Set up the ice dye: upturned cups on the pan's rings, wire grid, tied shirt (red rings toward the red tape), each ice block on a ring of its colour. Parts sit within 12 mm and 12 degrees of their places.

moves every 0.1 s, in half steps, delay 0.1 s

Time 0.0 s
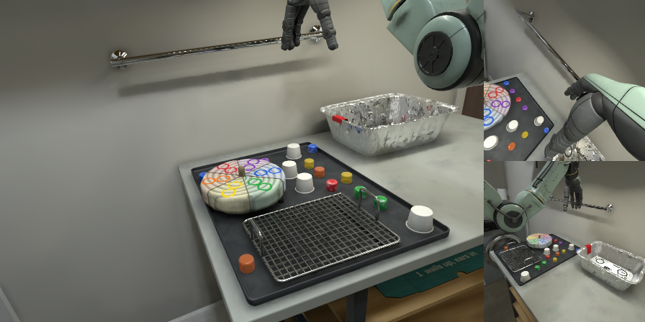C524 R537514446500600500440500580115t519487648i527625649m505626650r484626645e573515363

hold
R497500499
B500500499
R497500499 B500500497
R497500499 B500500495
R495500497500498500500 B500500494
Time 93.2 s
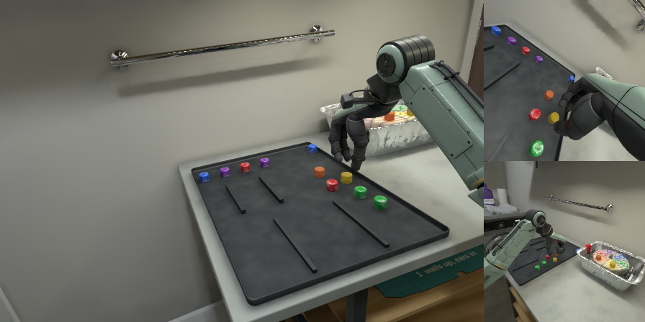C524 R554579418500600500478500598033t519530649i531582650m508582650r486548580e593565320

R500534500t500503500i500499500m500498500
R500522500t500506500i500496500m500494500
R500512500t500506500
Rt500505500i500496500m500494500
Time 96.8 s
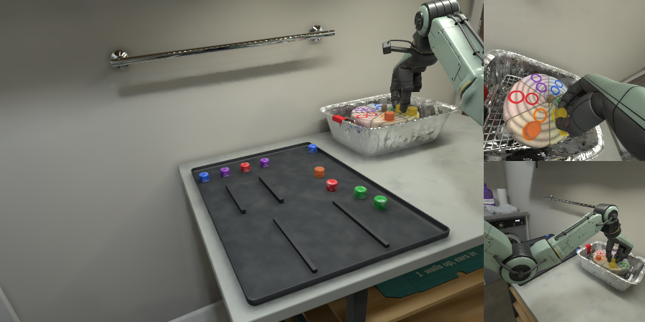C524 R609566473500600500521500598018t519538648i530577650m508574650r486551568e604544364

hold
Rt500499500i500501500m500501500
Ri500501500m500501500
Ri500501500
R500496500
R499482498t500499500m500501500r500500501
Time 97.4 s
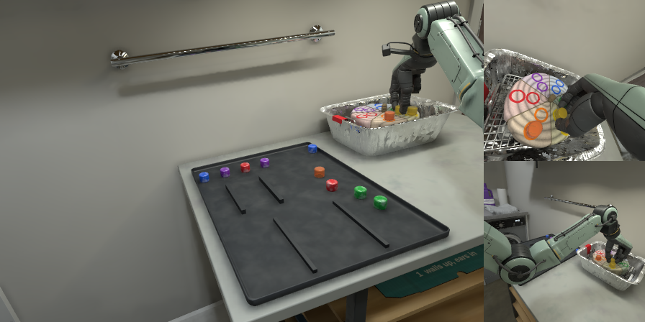C524 R609567473500600500521500598022t519536649i530579650m508576650r486551568e604544364

R496468493i500499500m500502500r500498506
R481464473t500498500m500502500r500499506
R465468450t500498500i500501500m500503500r500499507
R450480430498498501500t500495500i500504500m500505500r500499506
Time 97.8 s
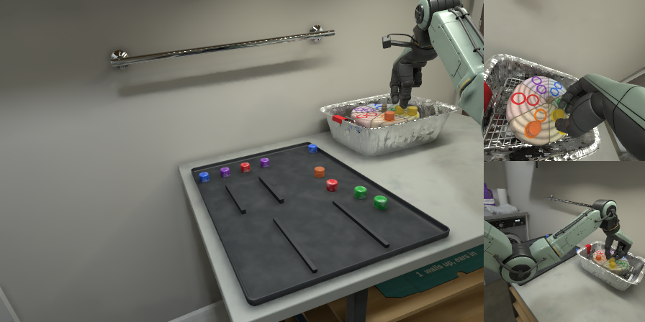C524 R607561471500600501521499598023t519535649i530578650m508577650r486549573e603544364

R439488417498496501500r500499505
R438496411
R438502411497498499500
R438506411497496499500
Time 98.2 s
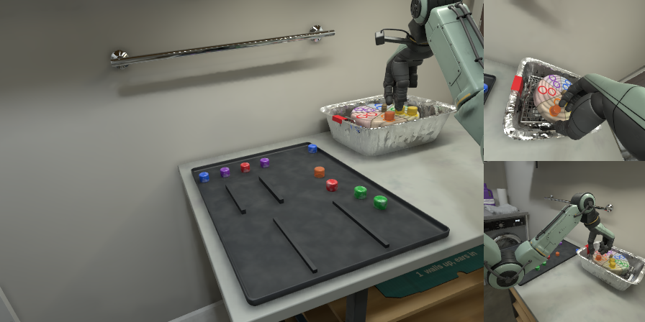C524 R595558453500600501520499598032t519531649i530582650m508582650r486548579e598552353

R436508412498496501500
R435510410
R438512411498496501500
R438514411
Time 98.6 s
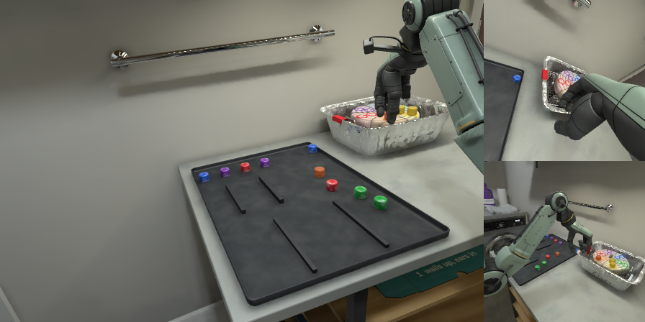C524 R579559431500600501517499598033t519530649i530582650m508582650r486548579e592560335

R438516411
R438522413496496501500
R439526415
R446534423498496501500
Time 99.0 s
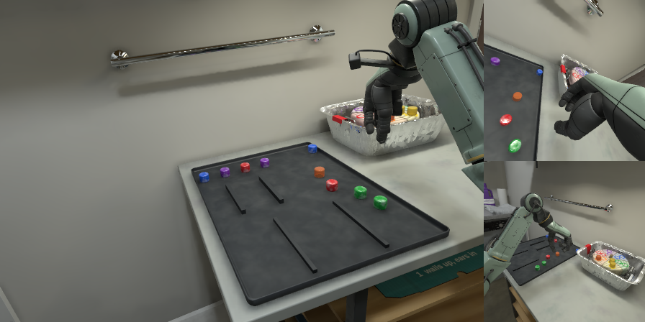C524 R567563414500600501515499599033t519530649i530582650m508582650r486548579e591564324

R454540435
R469542457498498501500
R484540476498498501500
R492526490
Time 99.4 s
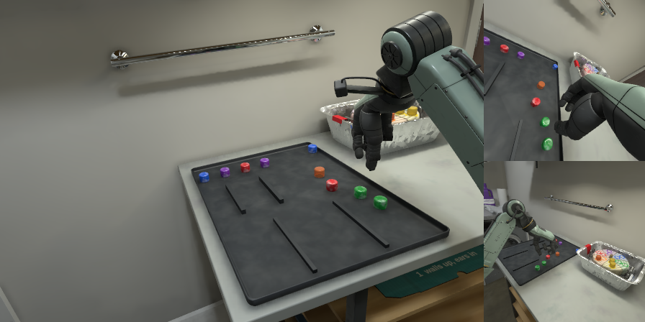C524 R558571400500600501514499599033t519530649i530582650m508582650r486548579e594566311

hold
hold
hold
hold
R497512503
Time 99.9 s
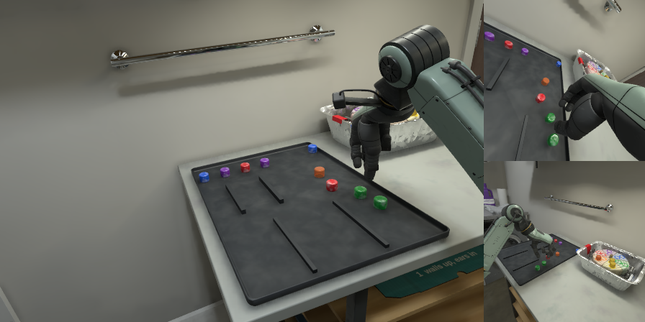C524 R557574399500600500513500599033t519530649i530582650m508582650r486548579e595567309

R493528504
R493540504
R493546504
R496544501
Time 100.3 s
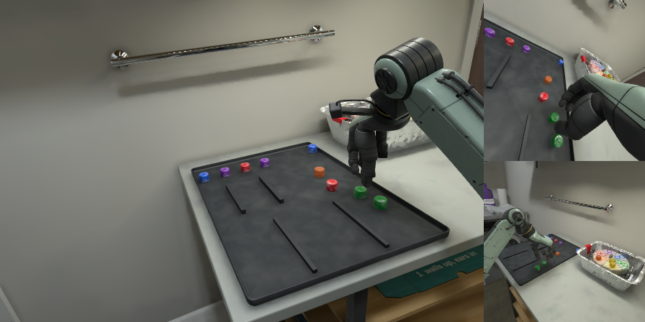C524 R555581400500600500513500599033t519530649i530582650m508582650r486548579e596567306

R500534500t501503500i500499500m500498500
R500522500t501506500i500496500m500495500
R500512500
R500506500t500505500i500496500m500495500
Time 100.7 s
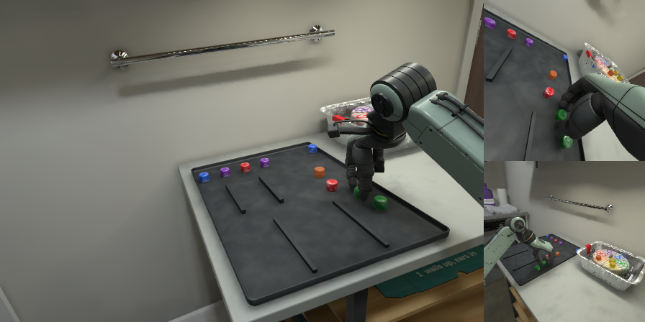C524 R555587400500600500513500599029t519533649i530581650m508580650r486548579e598567304

Ri500496500m500496500
Rt500501500i500499500m500499500
Rt500504499i500498500m500498499r500500498
Rt500506498i500498499m500498498r500500496
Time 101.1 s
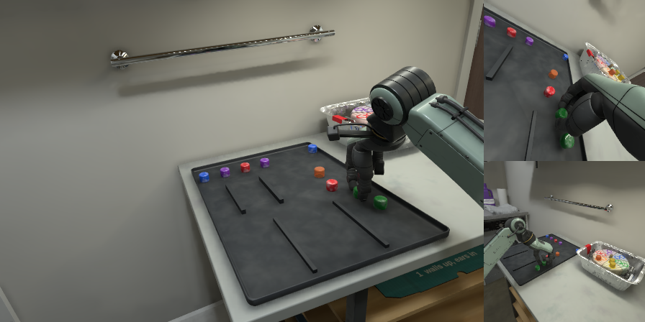C524 R555588400500600500513500599020t520536649i531577650m508575650r486548579e598567304

Rt500507498i500497499m500496499
R500496500r500500496
R500484500t500505499r500500497
R503468501500498500500r500500497
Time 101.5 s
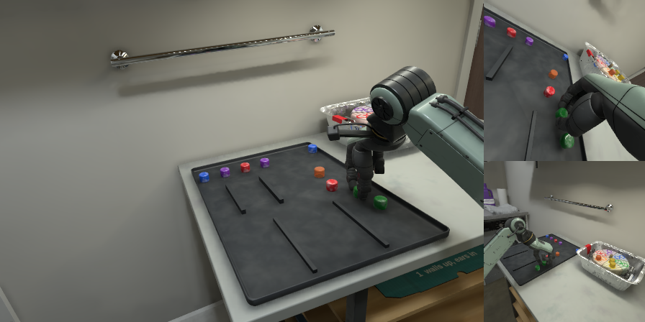C524 R555587400500600500513500599018t520538648i531576650m508575650r486548575e598567304

R507450508500494500500r500501497
R512436519500490500500
R525428538499486498500r500501497
R540430559499482498500
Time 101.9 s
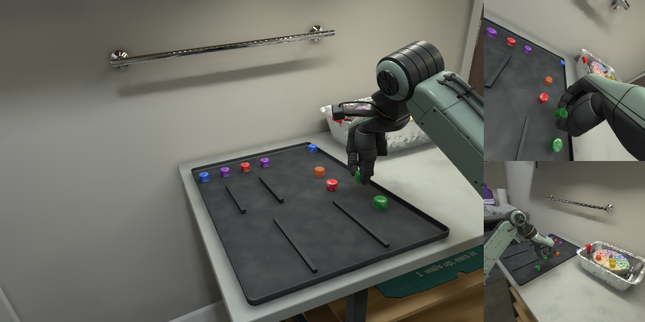C524 R557575403500600500507500600018t520538648i531576650m508575650r486549571e594566313

R549440574500480500500
R554454581500480500500t501505499r500502499
R559466586500482500500
R560474588500482500500
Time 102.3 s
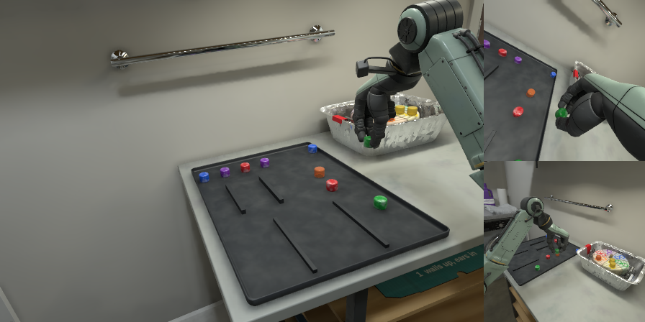C524 R566564417500600500494500600018t520538648i531576650m508575650r486550569e593563326

R560480588502482499500
R560484588502482499500
R561486590502482499500
R561488590502480499500
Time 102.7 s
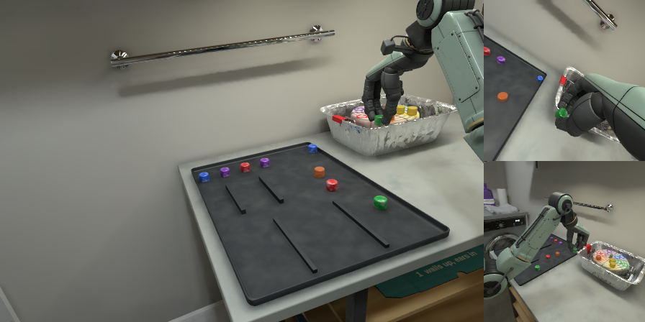C524 R580559437500600499479501598018t520538648i531576650m508575650r486552569e597557344

R561490590502480499500
R559490590503482501500
R559490590501482502500
R558492588502482499500
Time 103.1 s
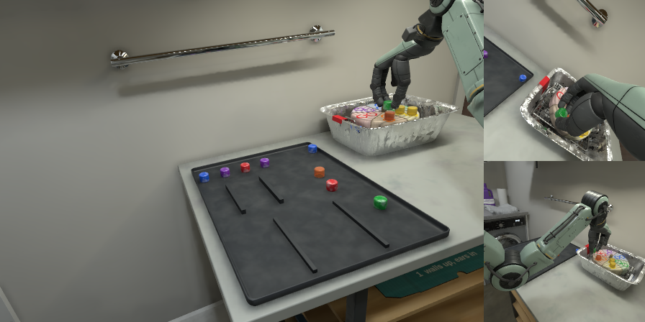C524 R594556457500600499464500593018t520538648i531576650m508575650r486552569e605547360

R554496583502484499500
R550500576503484501500
R542510566503486501500
R534526554502488499500
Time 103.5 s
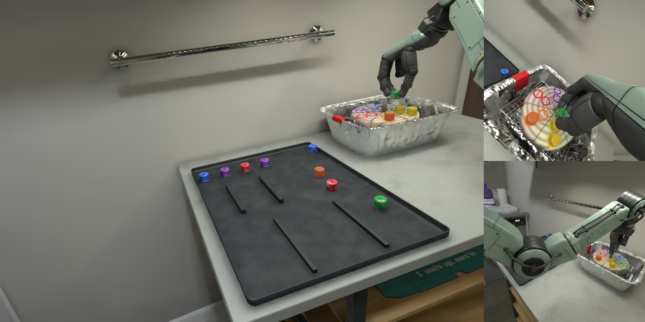C524 R608555478499600499450500587018t520538648i531576650m508575650r486552569e615530377

R521538537502492499500
R507546517502496499500
R499542503
R495528497
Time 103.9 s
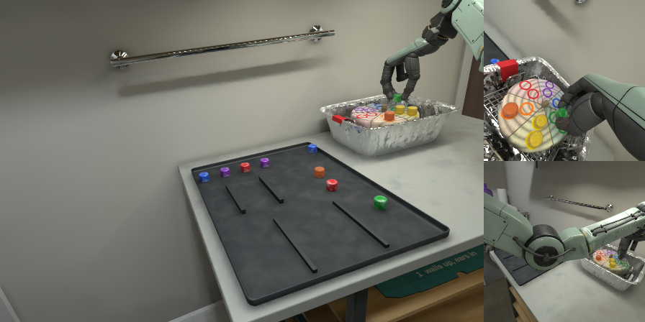C524 R612562484499600499446500584018t520538648i531576650m508574650r486552569e617526380

R497514499t500503499i500498499m500499499
Rt500501500i500499500m500499500
R500504500t500499500i500501500m500501500
Rt500499500m500501500
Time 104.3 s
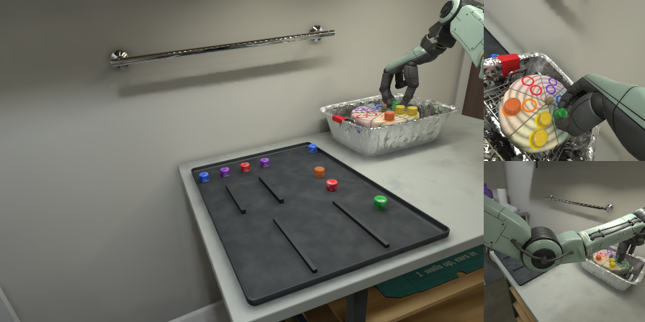C524 R612566484500600500446500584019t520538648i531576649m508575650r486552569e617527379

R497500499t500499500i500502500m500502500
Rt500499500
hold
Rt500499500m500502500r500499503
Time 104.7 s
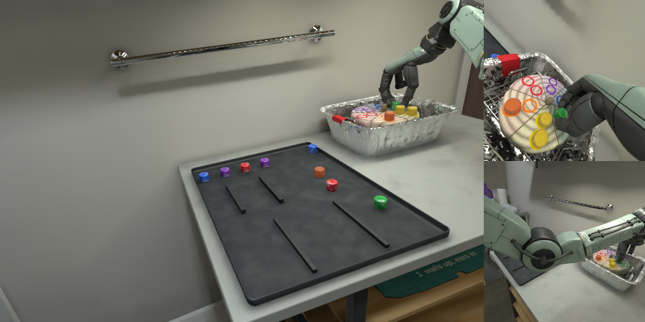C524 R611567484500600500446500584022t520536648i531578650m508577650r486552569e617527379

R500492500t500498500r500499506
R499474498i500499500m500501500r500499506
R489458491r500499506
R472452480r500498505
R452458463t500496500i499504500m500504500r500498504
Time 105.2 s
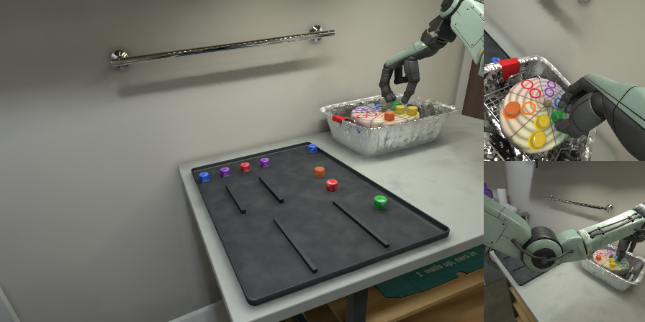C524 R610561483500600500446500584025t520534648i531578650m508578650r487550575e616527379

R432472444
R418490436i500504500r500500501
R413504433
R415514433
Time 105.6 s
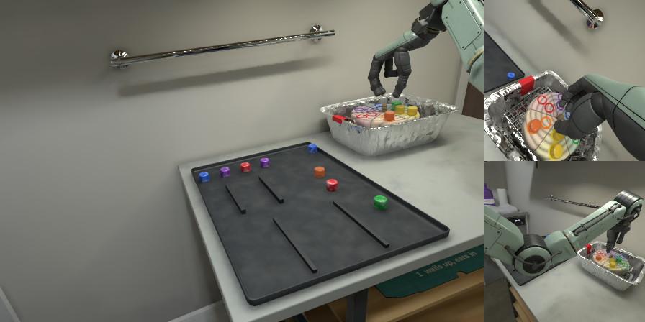C524 R597555472500600501446499584032t520531649i530582650m508582650r487548579e609536373

R415520433
R416522435
R416524435
R418524434
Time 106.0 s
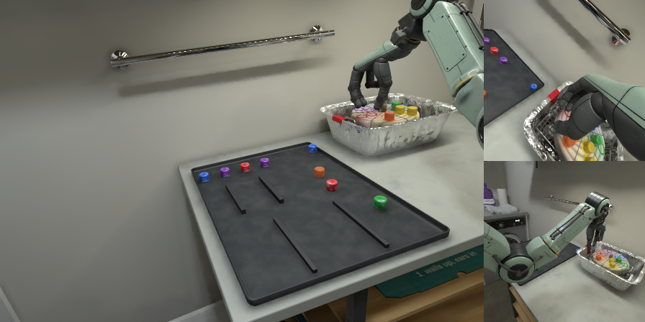C524 R578558458500600500446500584033t520530649i531582650m508582650r487548579e600546361

R418524434
R418526436
R419528438
R423530439
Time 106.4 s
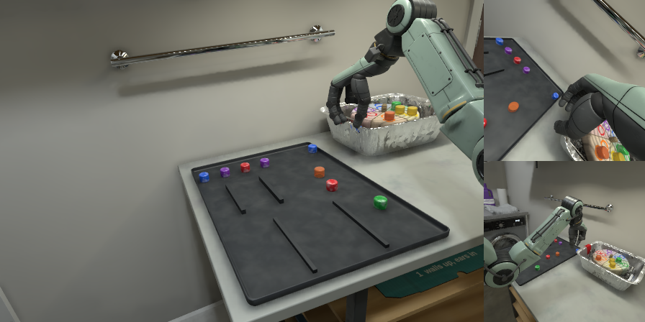C524 R559564443500600500446500584033t520530649i531582650m508582650r487548579e592554349

R432532444
R443530455
R460530469500500500500
R477524482
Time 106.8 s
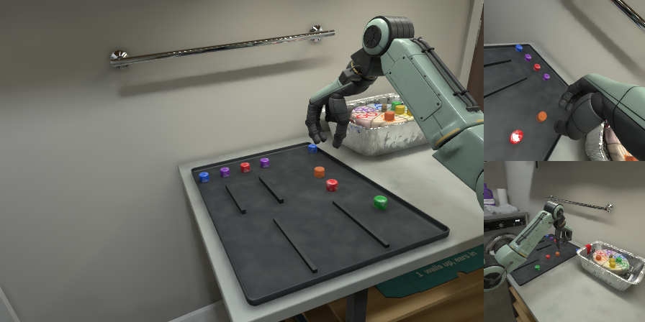C524 R544571431500600500446500584033t520530649i531582650m508582650r487548579e588559339

hold
hold
hold
hold
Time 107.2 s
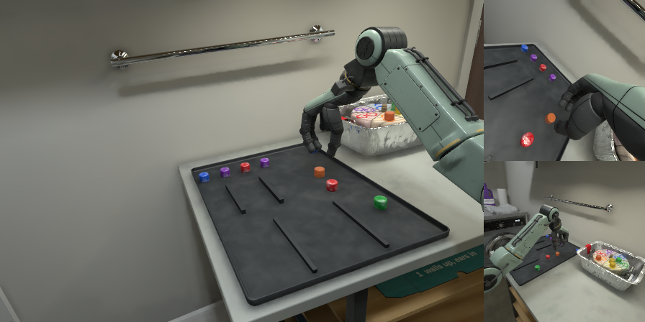C524 R541574428500600500446500584033t520530649i531582650m508582650r487548579e588560336

hold
R496512499
R492528501
R492542501
